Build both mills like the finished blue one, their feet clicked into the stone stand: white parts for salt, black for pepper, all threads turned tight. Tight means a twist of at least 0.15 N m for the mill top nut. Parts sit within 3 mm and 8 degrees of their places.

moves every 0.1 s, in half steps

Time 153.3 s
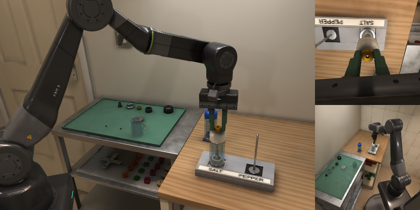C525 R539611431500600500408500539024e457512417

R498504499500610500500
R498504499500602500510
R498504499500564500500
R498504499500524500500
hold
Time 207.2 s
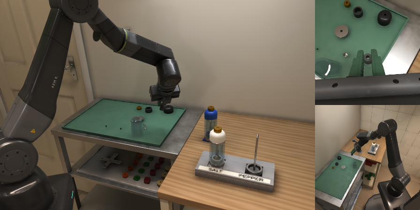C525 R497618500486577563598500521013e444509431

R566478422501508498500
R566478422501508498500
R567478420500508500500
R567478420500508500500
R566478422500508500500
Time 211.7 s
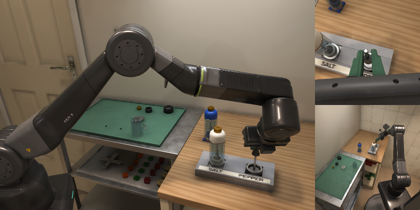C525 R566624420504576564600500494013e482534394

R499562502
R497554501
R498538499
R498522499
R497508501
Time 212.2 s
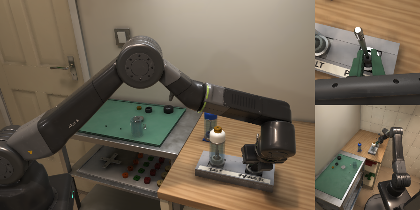C525 R567637420504576564600500494013e486541394

hold
hold
R497500501500500500516
hold
hold
hold
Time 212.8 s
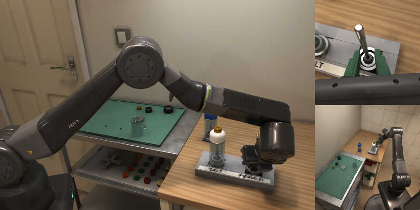C525 R567638421504576564600500493029e486541394

hold
hold
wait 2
R498486490
R498470486
R497442492
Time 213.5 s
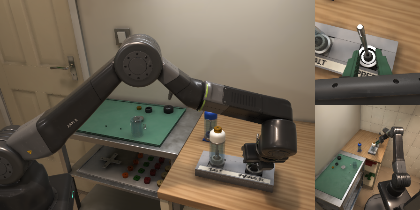C525 R566633419504576564600500493029e485539393

R500422511
R501424547500498500500
R502436578500496500500
R505450596
R505460601500498500500
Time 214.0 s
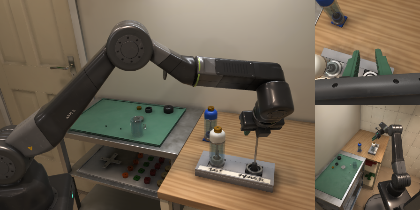C525 R568616436503577564600500495029e480532401

R502466602500496500500
R500470603
R495474605500498500500
R490476605500498500500
R486478605500498500500
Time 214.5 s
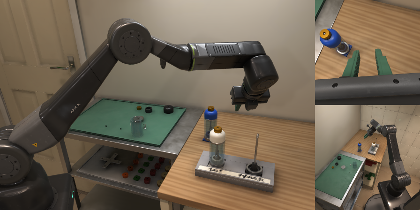C525 R567609465501577564600500498029e478533415

R479480605501496498503
R472484601
R466488601500498500500
R460494598502496501500
R452500597
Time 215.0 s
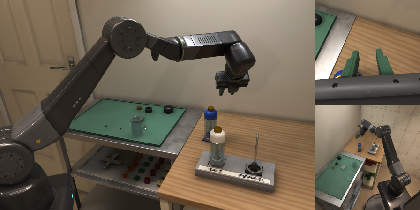C525 R558606493499577564600500501032e473533429

R444504591500498500500
R435506585500496500504
R431512581501496498500
R427518575501496498500
R420522567
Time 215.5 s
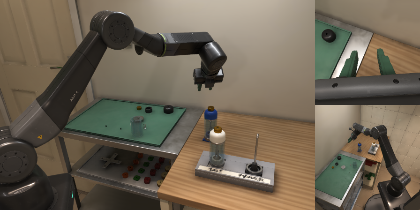C525 R540610517497577564600500504036e464529440

R418526562500498500504
R414528555500496500500
R412532550
R410534545502498501500
R408536540500496500505
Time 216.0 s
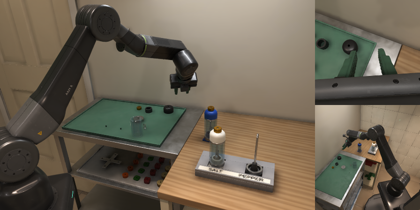C525 R516620532496577564600500507045e453525448

R406540534500496500500
R405540532
R406540528500498500500
R406540528500496500504
R409540527
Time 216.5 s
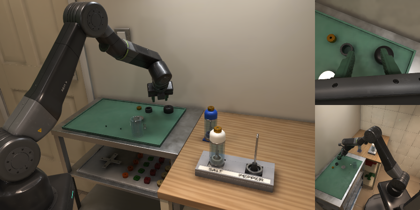C525 R490632541494577564600500510049e443523455

R417536524
R439524519500498500500
R462514511
R481506503
hold
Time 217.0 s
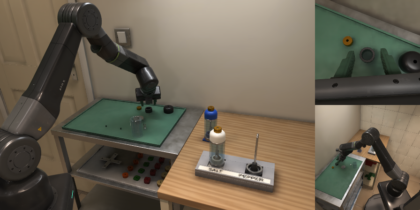C525 R478637545493577564599500510049e438524460

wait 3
R500498496
hold
R500496496
hold
hold
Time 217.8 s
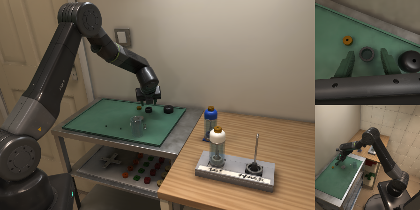C525 R479637544493577564599500511049e438523460

hold
R497504501
R496512505
R494524508
R493530510
R494526508
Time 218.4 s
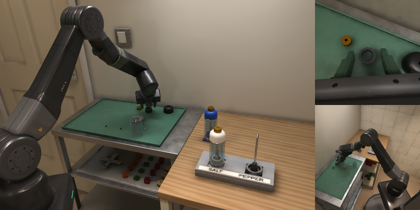C525 R478641546493577564599500511049e439527463

R498516504
R498508499
R498500499
hold
R499496497500500500460
R499498497500500500460
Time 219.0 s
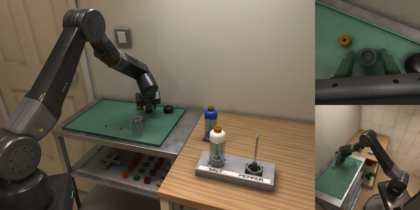C525 R478644547493577564599500510049e439528464

R499498497500500500460
hold
R498498499500500500465
hold
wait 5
R502484495
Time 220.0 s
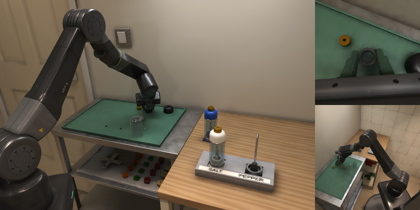C525 R478644547493577563599500511034e439529464

R507470485
R520454465
R535446446500502500500
R546442433502504501500
R548444427
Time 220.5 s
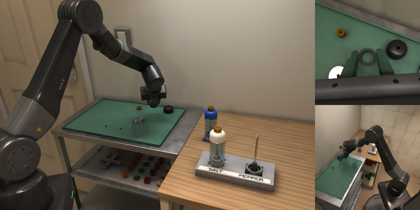C525 R487631534494576564600500509034e440520454

R551448424500502500500
R553450421498504499500
R553452421
R553452421500502500500
R554456419500504500500
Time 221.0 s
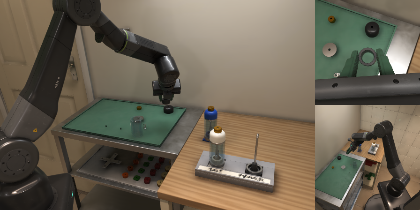C525 R502618513496577564600500506034e443512439

R554458419
R554458419500502500500
R555460417500504500500
R556464415
R555468417500504500500
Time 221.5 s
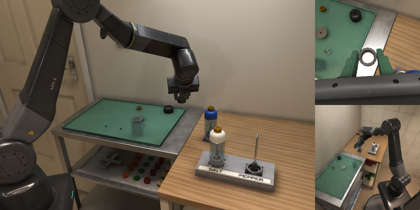C525 R517608491498577564600500503034e446508426

R557470416
R557472416501502498500
R558476414500504500500
R558478414500504500500
R558482414500504500500
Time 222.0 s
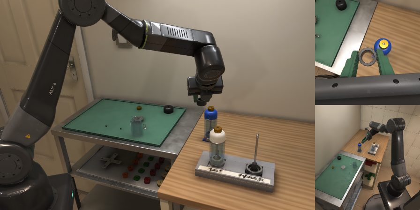C525 R534601467500577564600500500034e453509415

R558486414500504500500
R558488414
R558488414500504500500
R558492414
R559494413501504498500
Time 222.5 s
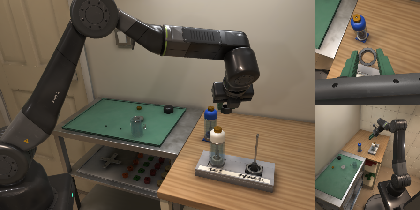C525 R550599443502577564600501497034e462514406

R559498413
R558500414500504500500
R554506419498504499500
R547514429498504499500
R532518453
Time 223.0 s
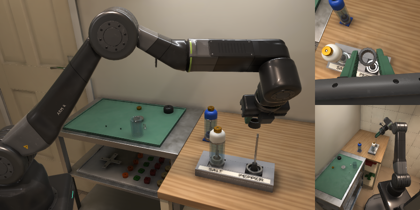C525 R565601422504577564600500493034e474524396

R517518477
R504510491
R499502497
hold
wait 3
R497498503
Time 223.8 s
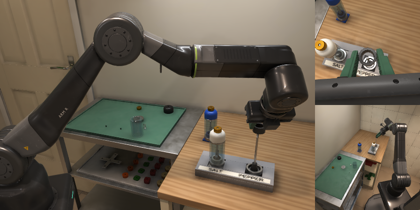C525 R567603420504577564600500493034e476527394

hold
R497498503
hold
hold
R498510499
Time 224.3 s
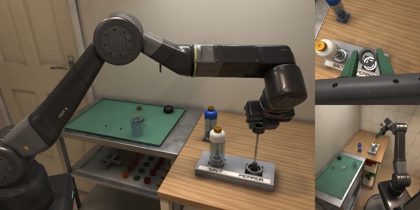C525 R567603420504577564600500493034e476527394

R498524499
R497546501
R497566501
R497584501
R498590499
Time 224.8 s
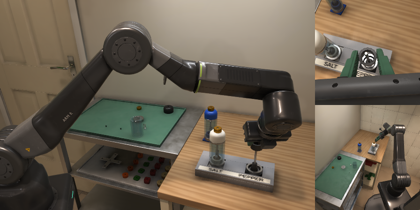C525 R567618420504577564600500493034e480532394

R498584499
R498574499
R497552501
R497530501
R497512501
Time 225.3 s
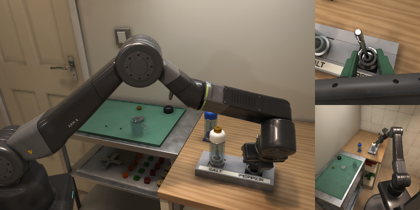C525 R567636420504577564600500493034e486540394

hold
hold
R497504501
R497510501
R497512501
R496510498
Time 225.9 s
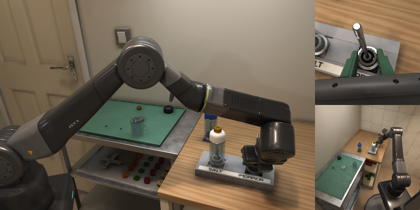C525 R567638420504577564600500493034e486541394

R496506498
hold
hold
R497500501500500500516
hold
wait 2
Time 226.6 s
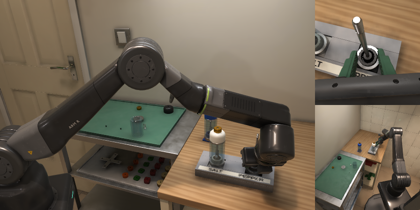C525 R566639420504577564600500493048e486542394

hold
hold
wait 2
R499486497
R498468495
R496442494500498500500
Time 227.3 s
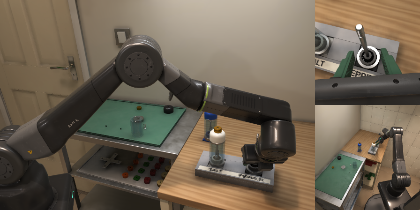C525 R566636419504577564600500493050e486540394

R492420499500494500500
R488406512501490498500
R484404530500486500500
R480412550500480500500
R478424564500476500500
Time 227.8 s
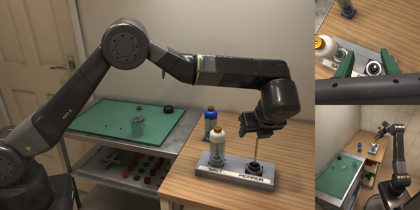C525 R563613425497577564600500505050e479530397

R476436577500474500500
R474448587500472500500
R472458592502472501500
R469464593502470501500
R463470591500468500500
